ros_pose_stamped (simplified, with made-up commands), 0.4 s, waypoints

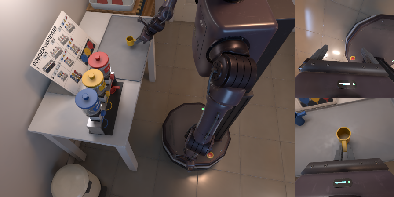R 401 -412 826, 63 -19 -75, -30 -95 0, 13. L 116 273 472, 0 0 -100, 0 -100 0, 110. Base. Camera 294 584 1807, 4 -50 -87, -100 1 -6
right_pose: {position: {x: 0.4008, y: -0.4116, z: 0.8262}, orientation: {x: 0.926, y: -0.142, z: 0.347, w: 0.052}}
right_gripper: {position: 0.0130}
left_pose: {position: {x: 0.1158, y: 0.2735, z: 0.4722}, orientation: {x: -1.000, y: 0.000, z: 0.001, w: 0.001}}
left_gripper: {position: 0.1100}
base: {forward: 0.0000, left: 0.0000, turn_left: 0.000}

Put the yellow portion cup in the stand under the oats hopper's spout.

right_pose: {position: {x: 0.3933, y: -0.2607, z: 0.8266}, orientation: {x: 0.929, y: -0.118, z: 0.348, w: 0.044}}
right_gripper: {position: 0.0000}
left_pose: {position: {x: 0.1158, y: 0.2736, z: 0.4722}, orientation: {x: -1.000, y: 0.000, z: 0.001, w: 0.000}}
base: {forward: 0.0001, left: -0.0001, turn_left: 0.000}
